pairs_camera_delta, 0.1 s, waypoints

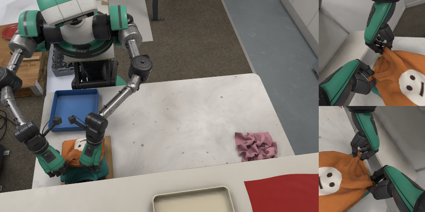R -390 241 978, -8 48 87, 69 66 -29, 0, tips 17 44 122, 23 58 126, 4 56 125, -12 51 122, -28 54 109. L -272 226 992, 3 45 90, 39 -83 40, 1, tips 16 -42 122, 22 -58 126, 4 -57 126, -13 -52 121, -28 -53 110. Base. Camera 1093, 2 -53 -85

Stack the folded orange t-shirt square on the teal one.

R: position x=+0 y=+6 z=+2 rotation rx=-0.1 ry=+0.8 rz=+0.6 thumb thumb_x=+1 thumb_y=+24 thumb_z=-13 index index_x=-3 index_y=-17 index_z=-7 middle middle_x=+1 middle_y=-7 middle_z=-3 ring ring_x=+0 ring_y=+1 ring_z=+0 | L: position x=+0 y=+5 z=+2 rotation rx=-0.1 ry=+0.0 rz=+0.0 grip=-1 thumb thumb_x=+3 thumb_y=-26 thumb_z=-13 index index_x=-2 index_y=+19 index_z=-8 middle middle_x=+0 middle_y=+10 middle_z=-5 ring ring_x=+0 ring_y=+0 ring_z=+0 little little_x=+0 little_y=-1 little_z=+0 | base forward=+0 left=-1 turn_left=+0.0
